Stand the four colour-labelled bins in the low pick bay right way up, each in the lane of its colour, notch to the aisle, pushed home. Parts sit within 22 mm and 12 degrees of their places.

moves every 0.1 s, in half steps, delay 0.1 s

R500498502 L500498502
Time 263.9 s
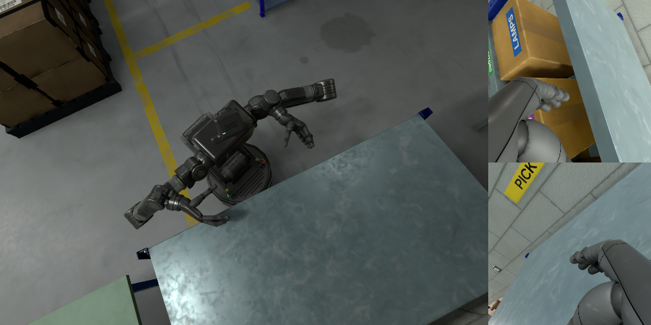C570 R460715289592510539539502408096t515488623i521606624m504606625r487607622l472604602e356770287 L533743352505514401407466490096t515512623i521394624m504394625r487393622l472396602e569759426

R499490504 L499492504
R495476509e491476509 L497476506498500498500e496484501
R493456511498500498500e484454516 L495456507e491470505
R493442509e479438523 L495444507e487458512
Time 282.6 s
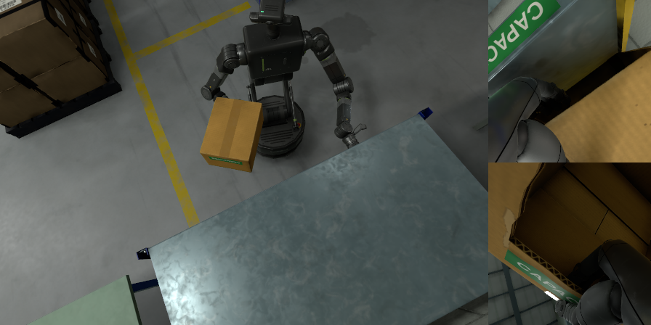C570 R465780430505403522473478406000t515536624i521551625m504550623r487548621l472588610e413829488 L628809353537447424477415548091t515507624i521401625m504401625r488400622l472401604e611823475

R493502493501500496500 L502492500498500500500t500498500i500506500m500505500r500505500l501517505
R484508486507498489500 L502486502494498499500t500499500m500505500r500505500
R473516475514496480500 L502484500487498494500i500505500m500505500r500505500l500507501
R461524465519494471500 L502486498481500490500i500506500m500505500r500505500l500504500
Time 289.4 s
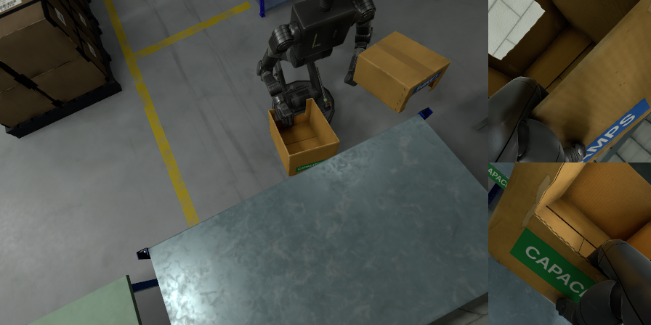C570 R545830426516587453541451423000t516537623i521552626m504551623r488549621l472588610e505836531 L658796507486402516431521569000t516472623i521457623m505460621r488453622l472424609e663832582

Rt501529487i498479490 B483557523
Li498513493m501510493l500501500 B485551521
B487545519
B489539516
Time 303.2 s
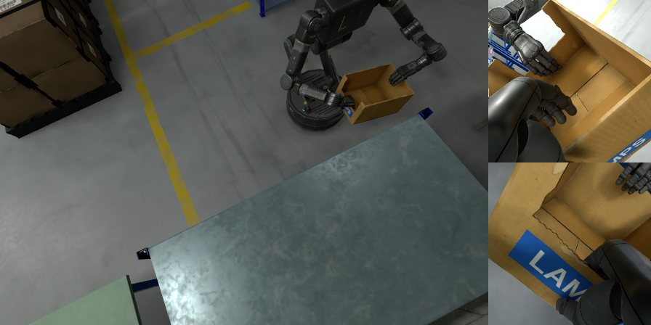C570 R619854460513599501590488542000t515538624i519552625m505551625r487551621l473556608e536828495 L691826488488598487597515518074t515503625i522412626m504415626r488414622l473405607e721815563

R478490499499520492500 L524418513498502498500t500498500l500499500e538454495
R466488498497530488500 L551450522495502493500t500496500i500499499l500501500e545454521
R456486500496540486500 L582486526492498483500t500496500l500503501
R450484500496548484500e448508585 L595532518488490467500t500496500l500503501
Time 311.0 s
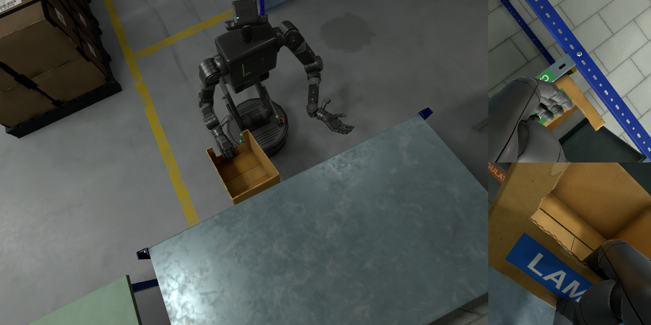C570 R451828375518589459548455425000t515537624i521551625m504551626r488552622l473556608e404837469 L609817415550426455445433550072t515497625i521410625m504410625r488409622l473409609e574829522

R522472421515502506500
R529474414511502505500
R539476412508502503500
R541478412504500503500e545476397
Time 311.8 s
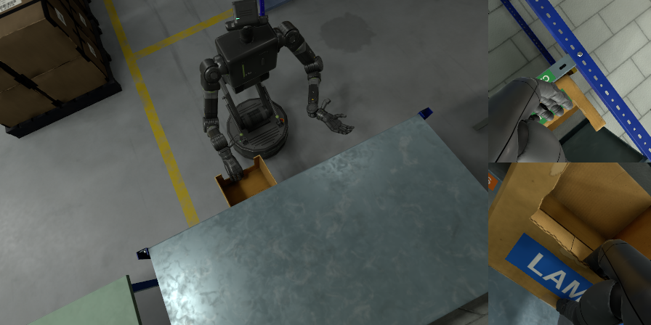C570 R465821340511596473550471418000t515537624i521551625m504551626r487552622l473556608e419828424 L609818414550426455446433550072t515497625i521410625m504410625r488409622l473409609e574829522

R542496418e545466444
R542498418t505533484e546464446
R542498420498500498500e546460450
R539502425
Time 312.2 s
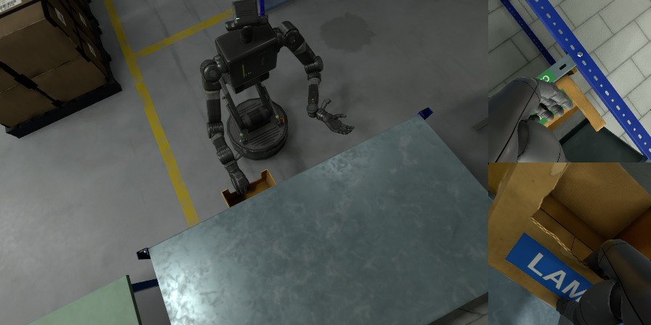C570 R475821320511596475550473418000t515537624i521551625m504551626r487552622l473556608e428820412 L609818414550426455446433550072t515497625i521410625m504410625r488409622l473409609e574829522

R534506437498500496500
R529512446499500496500
R526518452502500498500
R525522457504500499500
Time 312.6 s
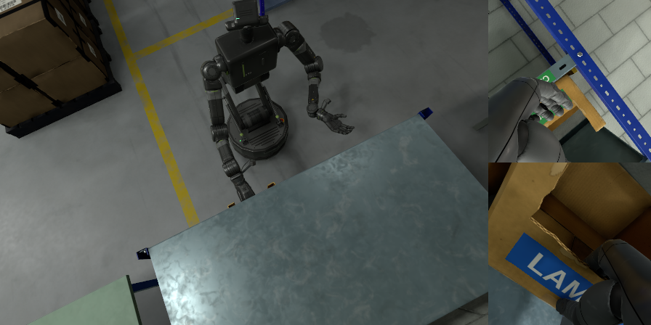C570 R480823308511597477550474417000t515537624i521551625m504551626r487552622l473556608e435811404 L609818414550426455445433550072t515497625i521410625m504410625r488409622l473409609e574829522

R522522463504500501500
R518516465
R516514470
R517514472
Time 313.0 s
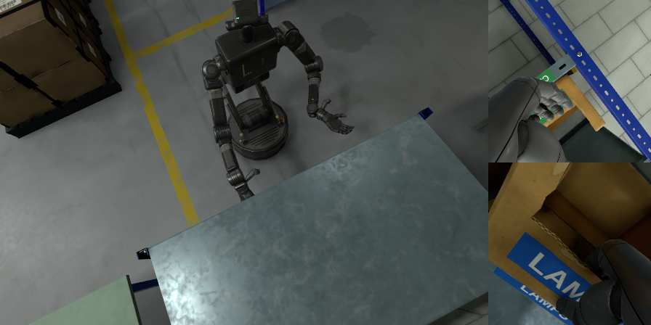C570 R485826299511597479550476417000t515537624i521551625m504551626r488551622l473556608e440803399 L609817415550426455445433550072t515497625i521410625m504410625r488409622l473409609e574829522

R515514474
R511514478
R508514485
R505514491
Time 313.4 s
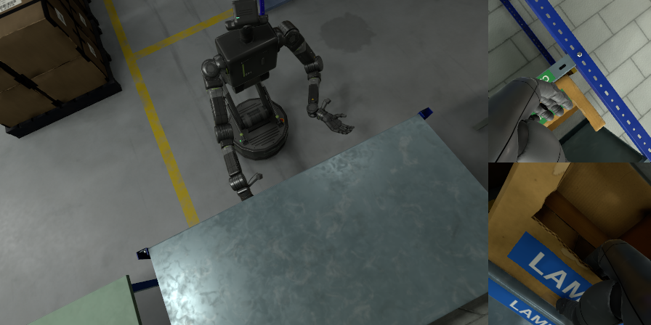C570 R487826295511597479550476417000t515537624i521551625m504551626r488551622l473556608e444797396 L609818415550426455446433550072t515497625i521410625m504410625r488409622l473409609e574829522

hold
hold
hold
R502514498504498501500t502525489i499485493m500494497r500499500
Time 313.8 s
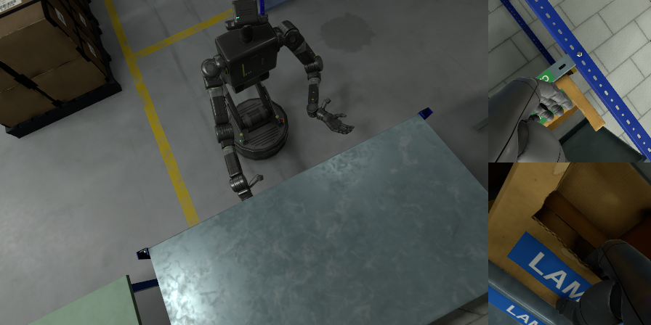C570 R487826294511597479550476417000t515537624i521551625m504551626r488551622l473556608e444796396 L609817415550426455445433550072t515497625i521410625m504410625r488409622l473409609e574829522

Rt501509497i500495498m500498499
R501514496t500499500i500501500m500501500r500501500l500501500
R504514498t500499500i499502500m500502500r500502500l500502500
R504510498t500499500i499502500m500503500r500503500l500503500
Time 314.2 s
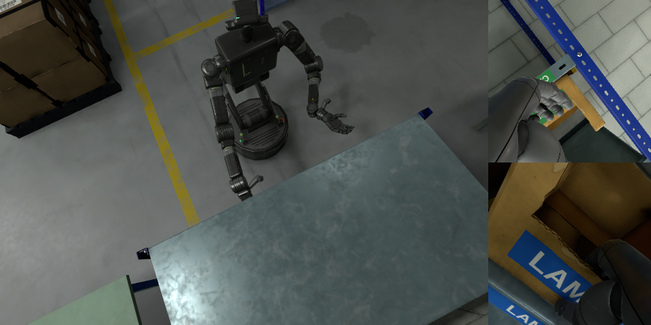C570 R488827293510598481551478416004t516533625i521553625m504551625r488552622l473558608e445794395 L609818414550426455446433550072t515497625i521410625m504410625r488409622l473409609e574829522

R502500500t500499499i500503500m500503500r500503500l500503500
R500488502498500498500t500497499i500507500m500509500r500507500l500506500
R500474502496500499500t499492499i500512500m500514500r500508499l500510501
R498452502494500497500t499485499i500516500m501514499r500512499l499512501
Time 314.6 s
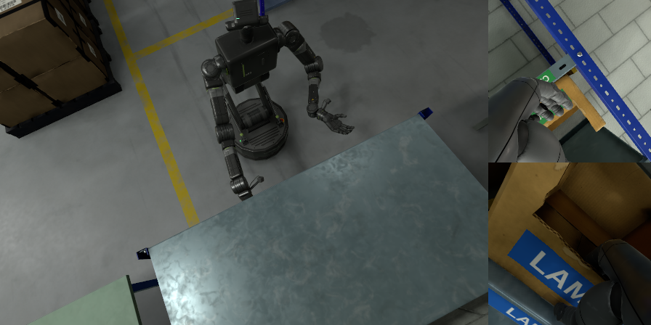C570 R488824293511597479550476417020t515528624i521562625m504563625r488560621l473566609e445794395 L609818414550426455445433550072t515497625i521410625m504410625r488409622l473409609e574829522

R499434504493500495500t500483500i500518500m500515500r500514500l499516501
R497424508491500495500t500483500i500518500m500517500r500517501l499520500
R492420513489500495500t500484501i500518500m500519501r500520501l500517499
R482428531489500493500t500483500i500518500m500520500r500523500l501515497
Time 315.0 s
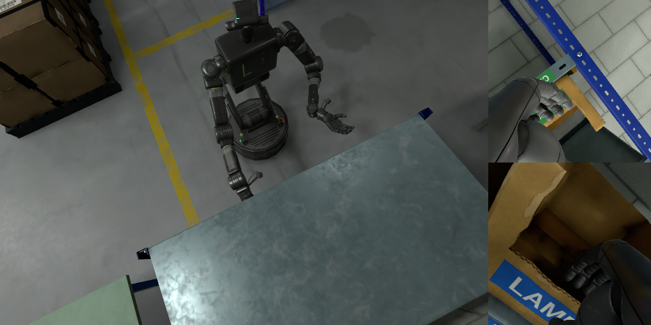C570 R488810294514595473549470418057t515509624i521582625m504581625r488578622l471586610e443795395 L609818414550426455445433550072t515497625i521410625m504410625r488409622l473409609e574829522

R468436550487500492500t500483500i500518500m500519500r500521499l501513496
R449452575483498494500t500490500r500515499l501508497
R432466587480496499500l500505498
R427476574473496509500
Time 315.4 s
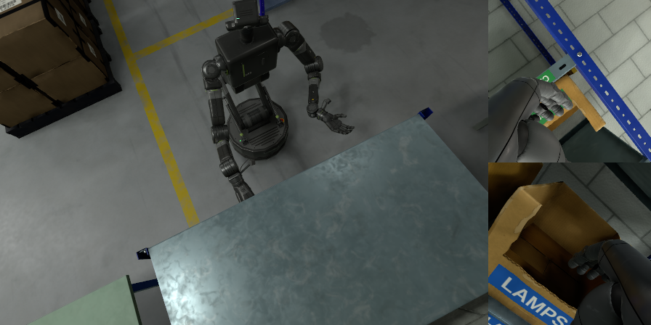C570 R476799309518590460549456425091t515494624i521600625m504599625r487600621l472598606e432809403 L609818414549426455445433550072t515497625i521410625m504410625r488409622l473409609e574829522

R426480550466500520500
R425480530460502531500
R422480518453502540500e432528539
R426476518451500545500
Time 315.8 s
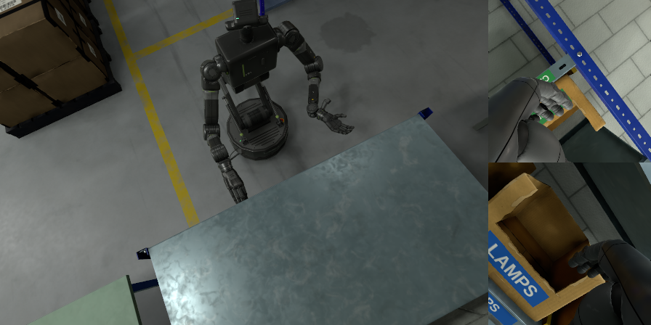C570 R462795313500577437558449437091t515494624i521600625m504600625r487600621l472599605e417817411 L609818414549426455445433550072t515497625i521410625m504410625r488409622l473409609e574829522

R431474525453500546500
R437470530454500548500
R446472533458500548500
R454476538462500551500
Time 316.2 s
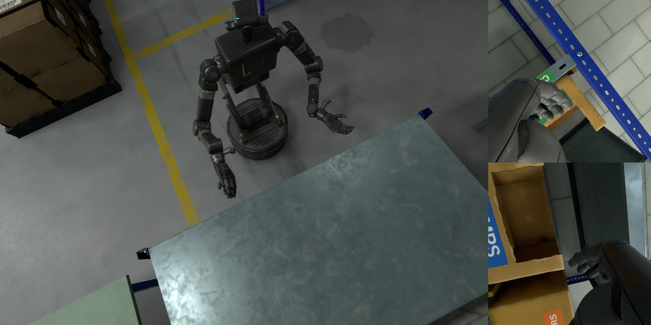C570 R446787319476544414578455456091t515494624i521600625m504600625r487600621l472599605e402820420 L609817414549426455445433550072t515497625i521410625m504410625r488409622l473409609e574829522

R461478541464498553500
R471484542469498554500
R481490541473498556500
R491496539477496557500
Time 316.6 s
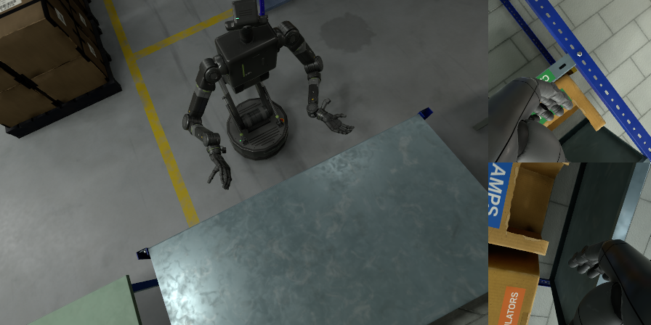C570 R440784326467516407590477464091t515494624i521600625m504600625r487600621l472599605e388817429 L609817414549426455445433550072t515497625i521410625m504410625r488409622l473409609e574829522

R499500538479496557500
R507508539483496559500
R515516536487496560500
R520520534492496562500
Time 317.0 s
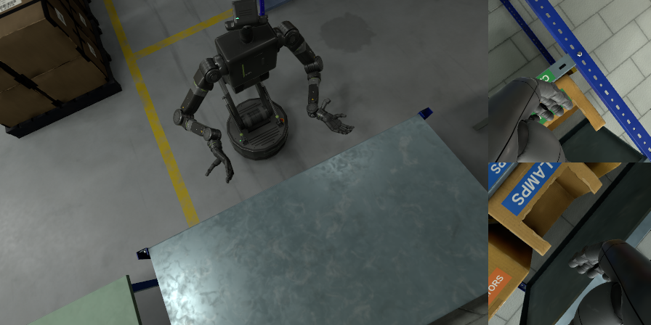C570 R441785334469489405594513468091t515494624i521600625m504600625r487600621l472599605e377811432 L609817415549426455445433550072t515497625i521410625m504410625r488409622l473409609e574829522

R524524531496496561500
R528528529499494559500e480464484
R530530526501494554500e489470479
R531532524503496556500e498474472
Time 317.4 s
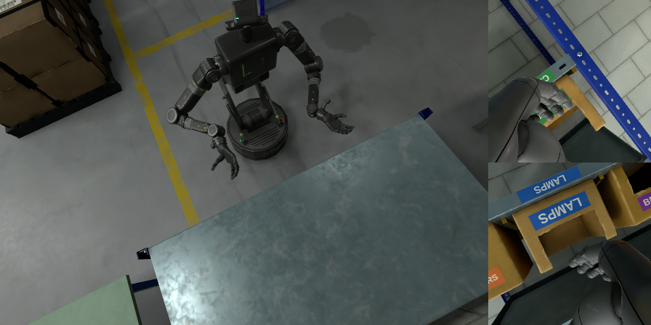C570 R448791341482475405579555471091t515494624i521600625m504600625r487600621l472599605e373803429 L609818414550426455445433550072t515497625i521410625m504410625r488409622l473409609e574829522

R535534524503496558500
R537536523506494560500
R537540523508494560500
R535538522508494562500
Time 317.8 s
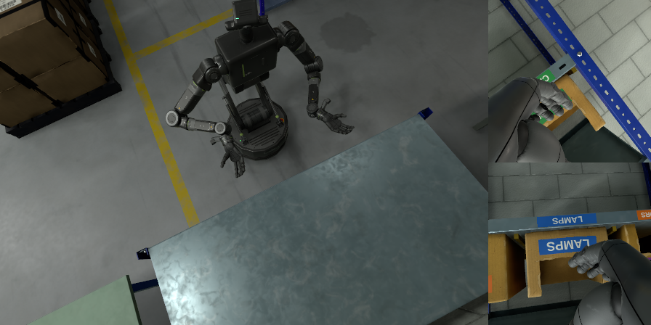C570 R455798345495474404553581475091t515494624i521600625m504600625r487600621l472599605e376801423 L609817414550426455445433550072t515497625i521410625m504410625r488409622l473409609e574829522

R535534520508494560500
R535532520508496560500
R531528518507496556500
R524520513506498544500
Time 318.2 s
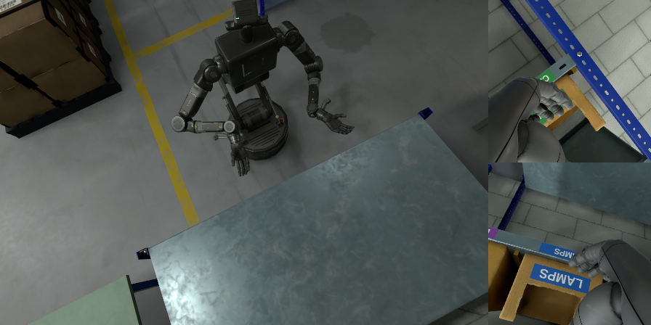C570 R463806349510480402511598481091t515494624i521600625m504600625r487600621l472599605e385804416 L609818414550426455445433550072t515497625i521410625m504410625r488409622l473409609e574829522

R515512508504498530500
R507506505
R502500504
hold
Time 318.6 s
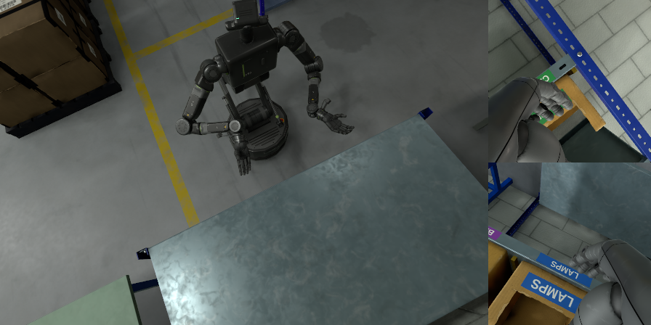C570 R465808350512482402502598483091t515494624i521600625m504600625r487600621l472599605e388805414 L609817414550426455445433550072t515497625i521410625m504410625r488409622l473409609e574829522

R500496500500500500500
R500498500
B500499499
B504493490
B510480475
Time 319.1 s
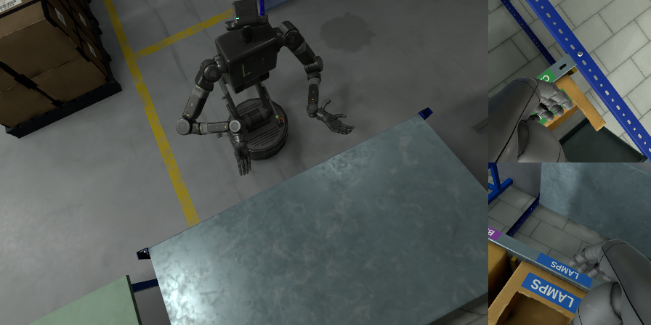C570 R463807350511482402502598482091t515494624i521600625m504600625r487600621l472599605e387805414 L608818413549426454446433551072t515497625i521410625m504410625r488409622l473409609e574829520

B515465457
B519455445
B522449437
B522447436
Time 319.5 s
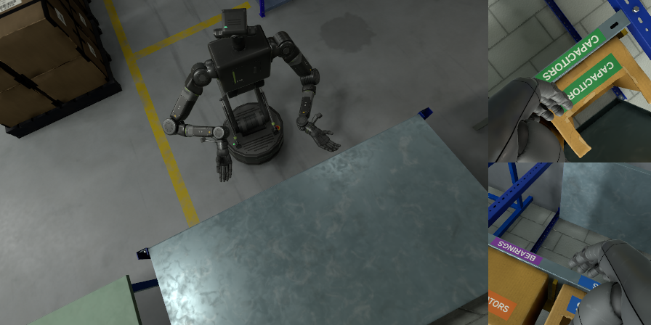C570 R426808339496483402499598483091t515494624i521600625m504600625r487600621l472599605e361805415 L578817378541426447454433558072t515497625i521410625m504410625r488409622l473409609e562829490

B520452441
B517461451
B512473466
B505488485
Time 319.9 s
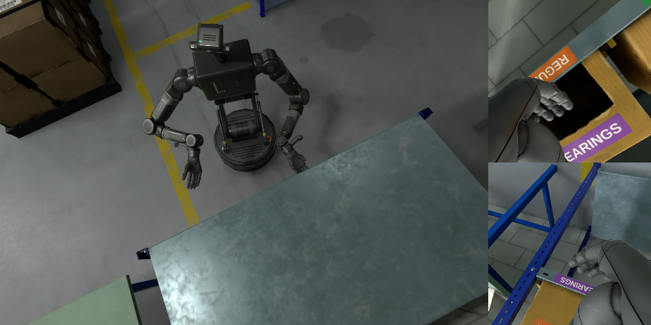C570 R388808333481483403497598483091t515494624i521600625m504600625r487600621l472599605e337805418 L545817350533426441463433564072t515497625i521410625m504410625r488409622l473409609e547829463

hold
hold
hold
hold
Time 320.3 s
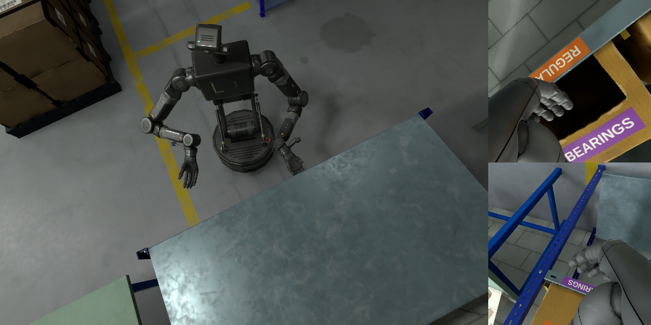C570 R389807334481482403497598482091t515494624i521600625m504600625r487600621l472599605e336805419 L546818350533426441464433565072t515497625i521410625m504410625r488409622l473409609e547829463

hold
hold
hold
hold
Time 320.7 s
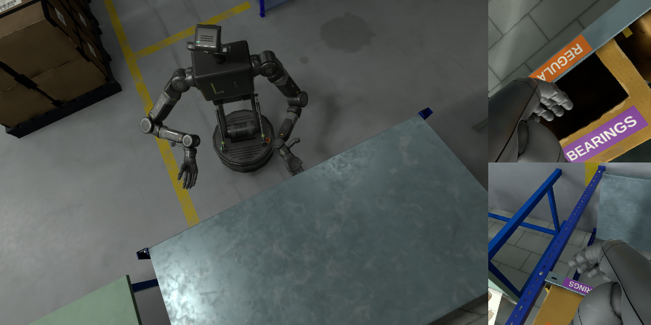C570 R388808334481482403497598483091t515494624i521600625m504600625r487600621l472599605e336805419 L545817350533426441464433565072t515497625i521410625m504410625r488409622l473409609e546829463

L506498487t500497500i500506500m500504500r500503500l500504501
L510496470t500496500m500505500r500504500l500505501
L518492449i500506500m500505500l499503500
L522488437498500500500t500496500i500506500m500505500r500504500l499499499
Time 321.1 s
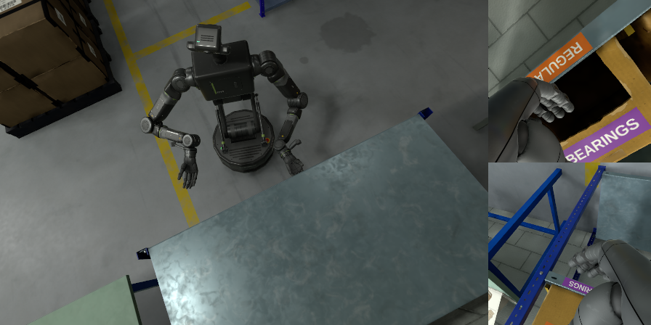C570 R388808334481482403497598483091t515494624i521600625m504600625r487600621l472599605e336805419 L547817344533426441464433565064t515494625i521415625m504414625r488413622l474417611e546829458

L523480443498500498500t500496500i500506500m500505500r500504500l499497498
L521474455496502497500t500496500i500505500m500505500r500504500l499497498
L520468465491502495500t500496500i500505500m500505500r500505500l499492498
L517466472487500494500t500496500i500505500m500505500r500505500
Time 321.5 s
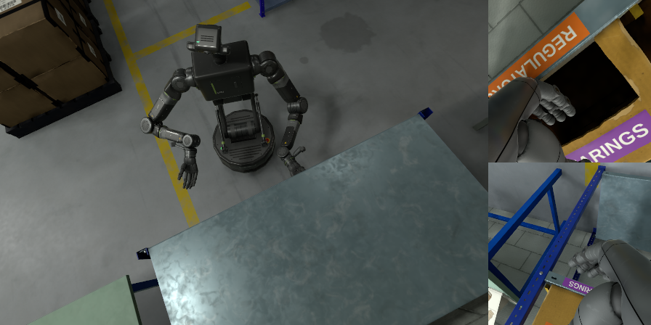C570 R388808334481482403497598483091t515494624i521600625m504600625r487600621l472599605e336805419 L552812333531423444463437568053t515489625i521422625m504420625r488417622l473416611e545827449

L515466476481500490500t500496500i500505500m500505500r500505500
L512468480474500485500t500496500i500504500m500505500r500505500
L510468485470500484500t500496500i500504500m500505500r500506500
L508470487470500484500t500495500i500504500m500505500r500506499
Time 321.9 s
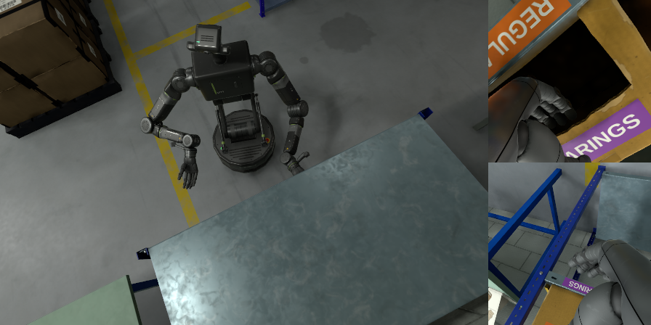C570 R388808334481482403497598483091t515494624i521600625m504600625r487600621l472599605e336805419 L554805329523412459457453577043t515485625i521428625m504427625r488424622l472410609e544824441

L507470491470500484500i500504500m500505500r500506499
L503470496469500482500t500496500i500504500m500505500r500506500
L500472498470500484500t500495500i500504500m500505500
L500474500470500486500i500504500m500505500r500504500
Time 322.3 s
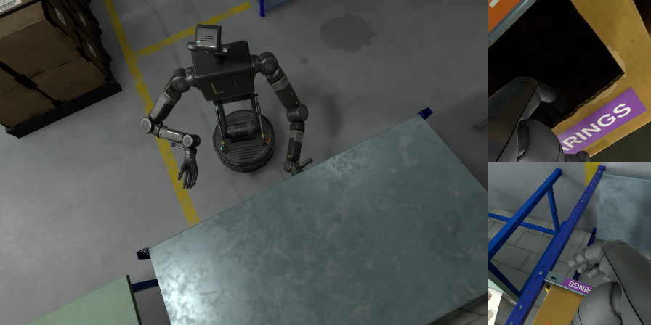C570 R388808334481482403497598483091t515494624i521600625m504600625r487600621l472599605e336805419 L555798328510402482452480586031t516479625i521433625m504433625r488432622l472410609e542819431

L500476502472500485500t499495500i500504500m500505500r500505500
L499478504474500485500t499495500i500504500m500505500r500505500
L497482508481500490500t500495500i500504500m500505500r500505500
L496488513489500493500t500495500i500504500m500505500r500505500
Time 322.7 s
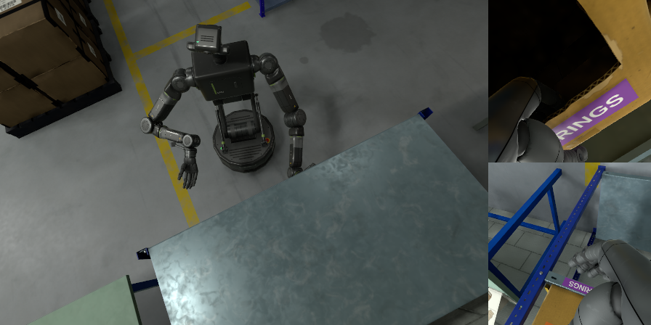C570 R388808334481482403497598483091t515494624i521600625m504600625r487600621l472599605e336805419 L554795330501400499452498588020t515473625i521438625m504440625r488437622l472410609e538815422

L496494515496500497500t500495500i500504500m500505500r500505500
L496496515t500495500i500504500m500501500r500505500
L494496517t500495499i500505500r500505500
L491494521498500500500t500495499i500505500r500505500
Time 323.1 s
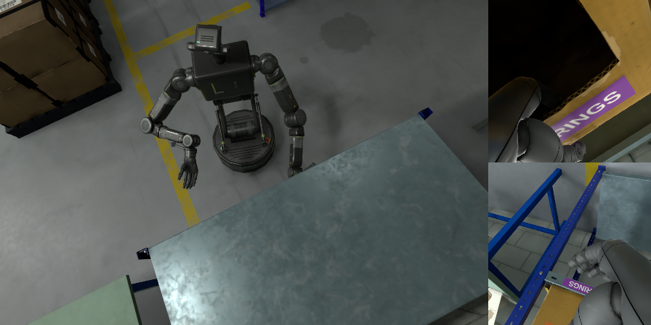C570 R388808334481482403497598483091t515494624i521600625m504600625r487600621l472599605e336805419 L553794332500400500452500588012t515468625i521442625m504441626r488442622l472410609e540816425

L486490532496498499500t500495500i500499500r500506500
L479484545494498497500i500498500r500505500
L473480558494498497500r500501499
L468478567491498495500t500496500
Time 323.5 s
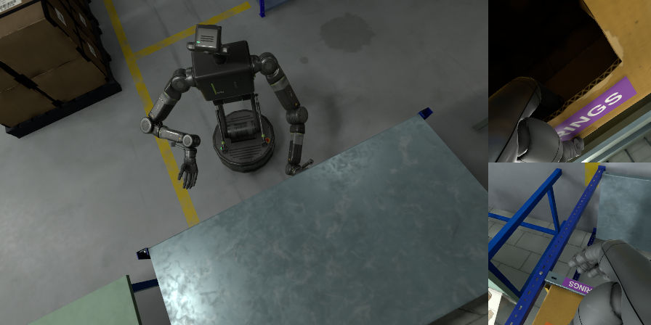C570 R388808334481482403497598483091t515494624i521600625m504600625r487600621l472599605e336805419 L548792341498400503451503587007t515464625i521442625m504441625r488447622l472410609e544819432

L460478582489498495500t500495500
L454478595489498493500t500499500i500501500m500501500
L448478601489498493500t501488495i499507497m500504498
L447478606487496494500t503476489i499514495m500507497r500503499l500501500
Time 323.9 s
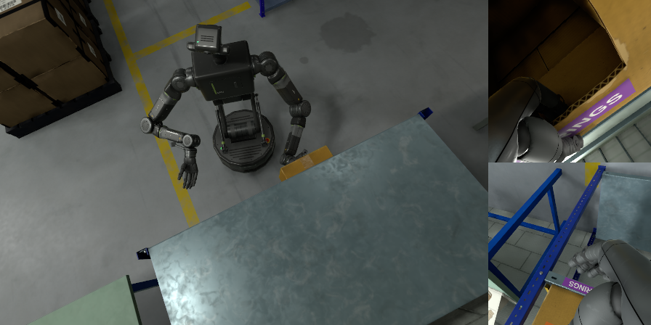C570 R388808334481482403497598483091t515494624i521600625m504600625r487600621l472599605e336805419 L539788359495401509450511586003t515461624i521443625m504442625r488446621l472409609e549823445

L445478608487496496500t504468483i499517493m500509496r500504498l500502501
L447478606489498495500t504470484i499517493
L447478608489498493500r501504498l501502501e517502556
L447478606489498493500e517500552
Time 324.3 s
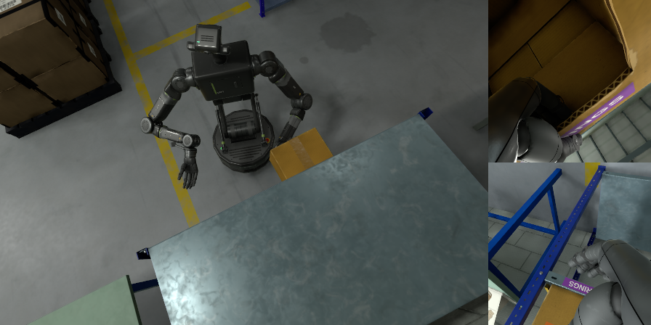C570 R388808334481482403497598483091t515494624i521600625m504600625r487600621l472599605e336805419 L526783384491402517448519584000t515459624i519444625m503445624r488448620l472412609e552825459

L448480601i500518492l501500500e510500549
L450484597r500501500e506500550
L450486597496500499500
L451486593
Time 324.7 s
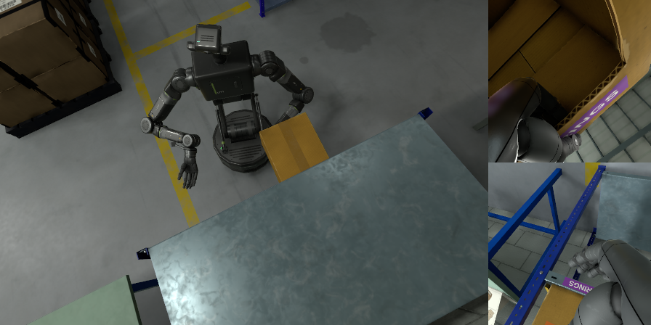C570 R388808334481482403497598483091t515494624i521600625m504600625r487600621l472599605e336805419 L517781402490402518448520583000t515459624i516444624m503445624r488449620l472411609e554825470

L461488575
L476492549
L489496524
hold
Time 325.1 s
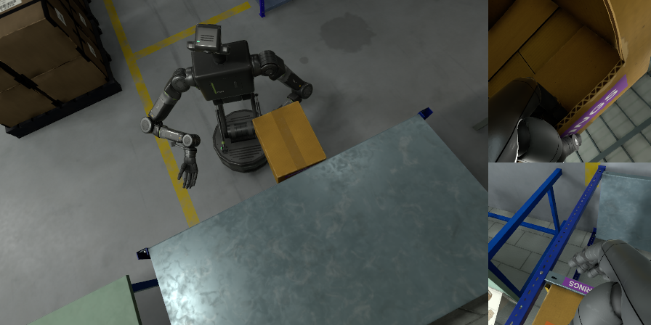C570 R388808334481482403497598483091t515494624i521600625m504600625r487600621l472599605e336805419 L511779414490402518448521583000t515459624i516444624m503445624r488449620l472411609e553825477

Lt504470484i504519492r500502499
L500498498496500499500
hold
L500498500496500499500t501470484i499517493
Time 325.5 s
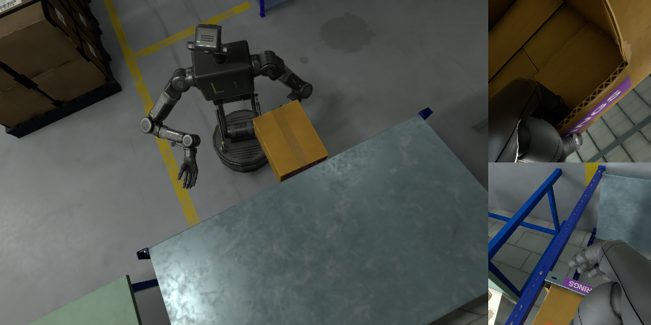C570 R388808334481482403497598483091t515494624i521600625m504600625r487600621l472599605e336805419 L510779414490402519448522583000t517459624i521444625m504445624r488448620l472411609e553825477

B500495506
B500485515
Li502519492 B501474527
B501464537
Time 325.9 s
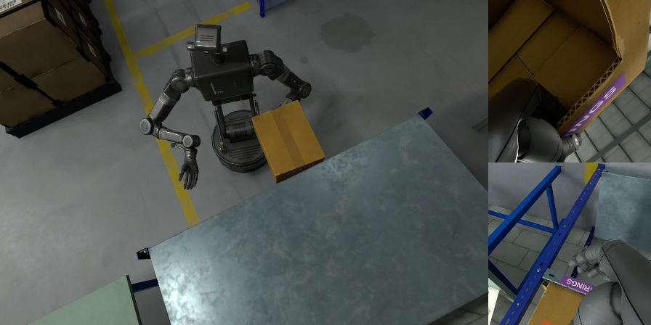C570 R390807331485482403497598482091t515494624i521600625m504600625r487600621l472599605e333805413 L508779416489402519445522581000t516459624i520443625m504446624r488450620l472411609e547825480

Li500517492m501505498 B502456546
Lt497469483i493511495m501503498 B502448553
Li493508496r501506497 B503442560
Lt500469484i496513495m500506498 B504438564
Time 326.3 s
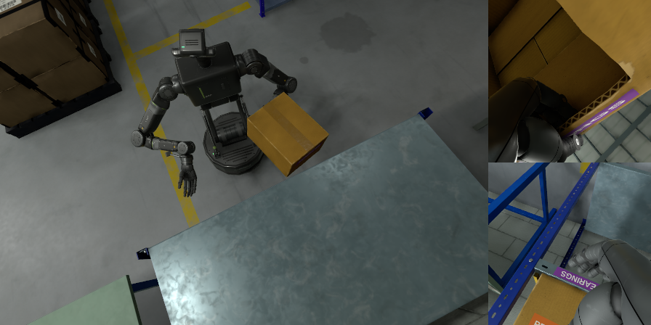C570 R392807317503482402500598482091t515494624i521600625m504600625r487600621l472599605e323805392 L493779422485403517431522569000t516459623i522444625m504445624r488448620l472411609e524825491

Li497516493 B504436567
Lt501471485r500502499 B504437566
B504438565
B504440562
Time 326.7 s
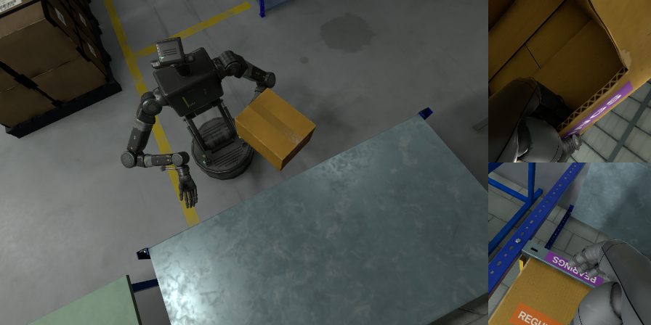C570 R396807304520482404504598483091t515494624i521600625m504600625r487600621l472599605e315805361 L477779425482403514420522556000t515460624i520444625m504445624r488448620l472411609e492825499

B503445557
B502452551
B502459543
B501468533
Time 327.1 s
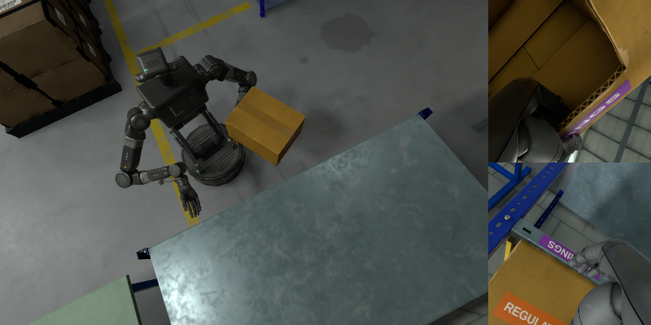C570 R402808293535482408507598484091t515494624i521600625m504600625r487600621l472599605e314805337 L463779425480403511413522543000t515460623i520444625m503445624r488448620l472411609e467825501

B501478523
B500489513
hold
hold
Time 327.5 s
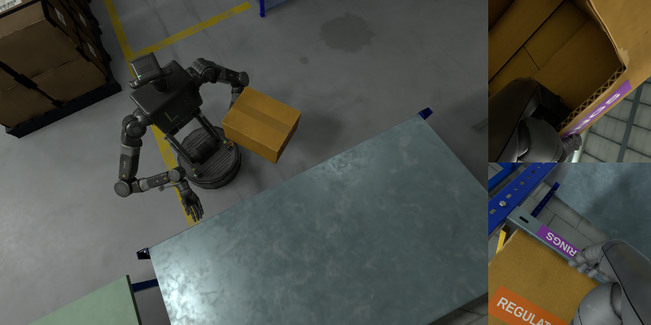C570 R405808291539482410507598484091t515494624i521600625m504600625r487600621l472599605e314805330 L460779425480402510411522539000t515460623i520444625m503445624r488448620l472411609e460825502

hold
hold
hold
hold
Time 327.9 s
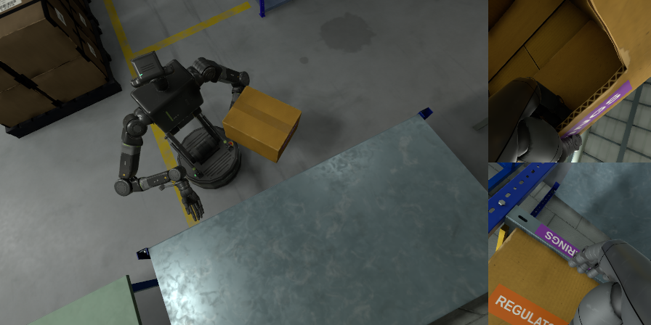C570 R405808291539482410507598484091t515494624i521600625m504600625r487600621l472599605e314805331 L460779425480402510411522539000t515460623i520444625m503445624r488448620l472411609e460825501

hold
hold
R507510489509498505500
R517524474521498509500
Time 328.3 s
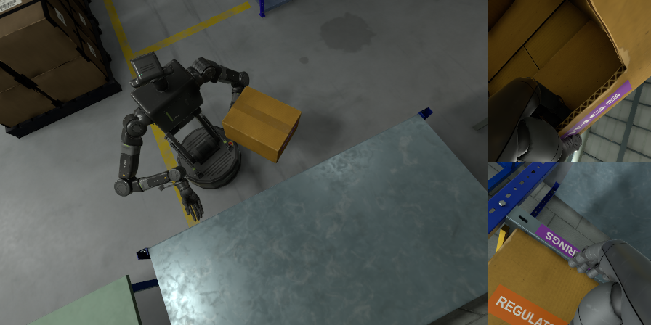C570 R405809290540485409506599486091t515494624i521600625m504600625r487600621l472599605e314805330 L460779426480403510411522539000t515460623i520444625m503445624r488448620l472411609e460825501

R526540454534498516500
R535552439545496521500
R538552435547494520500
R535542439543496519500
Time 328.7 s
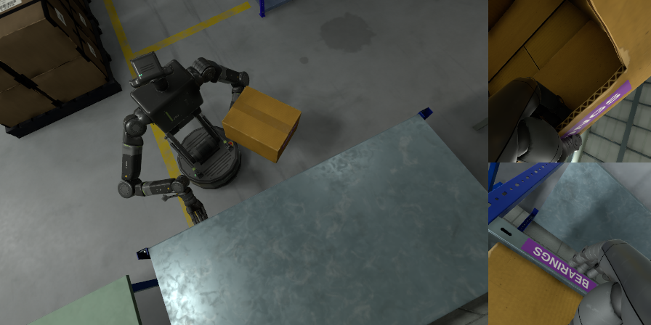C570 R412820278542516411493599515091t515494624i521600625m504600625r487600621l472599605e324803326 L460779425480402510411522539000t515460623i520444625m503445624r488448620l472411609e460825501

R528524450530498514500
R523508459519498508500
R516496468511498505500
R511488476
